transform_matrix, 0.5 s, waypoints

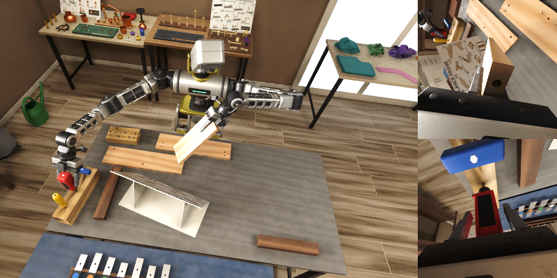R 641 -513 926, 50 -5 -87, 9 100 0, 66. L 362 59 1088, 27 -58 -77, -32 70 -64, 18. Base. Camera 1083 105 1921, -63 -2 -78, -12 99 8
right matrix: -0.863 0.092 0.496 0.641 0.079 0.996 -0.047 -0.513 -0.498 -0.001 -0.867 0.926; gripper: 0.066
left matrix: -0.906 -0.324 0.273 0.362 -0.423 0.699 -0.576 0.059 -0.004 -0.638 -0.770 1.088; gripper: 0.018
base: 0.000 0.000 0.000

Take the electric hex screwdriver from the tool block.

right matrix: -0.862 0.092 0.498 0.643 0.079 0.996 -0.048 -0.513 -0.500 -0.002 -0.866 0.922; gripper: 0.026
left matrix: -0.906 -0.322 0.275 0.362 -0.423 0.695 -0.581 0.060 -0.004 -0.643 -0.766 1.089; gripper: 0.000
